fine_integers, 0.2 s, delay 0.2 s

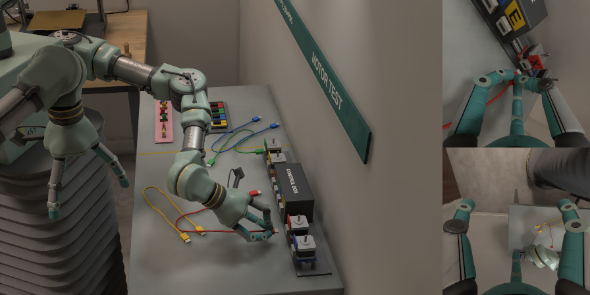R 381 -245 296, 0 0 -100, 0 100 0, 142, tips 0 -82 147, 71 41 147, -71 41 147. L 673 31 51, 69 33 -64, 58 28 76, 5, tips 0 4 144, 14 -4 145, -13 -4 145. Base. Camera 925 -912 914, -30 78 -55, 93 36 -1
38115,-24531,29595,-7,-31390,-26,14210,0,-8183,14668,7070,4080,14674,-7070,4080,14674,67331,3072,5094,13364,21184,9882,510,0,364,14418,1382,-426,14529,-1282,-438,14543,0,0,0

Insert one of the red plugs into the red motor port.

38096,-24515,29598,-7,-31390,-17,14210,0,-8180,14669,7068,4079,14675,-7068,4079,14675,67852,3256,5005,13362,21130,9867,0,0,156,14314,-91,-48,13760,214,-39,13747,1,6,1
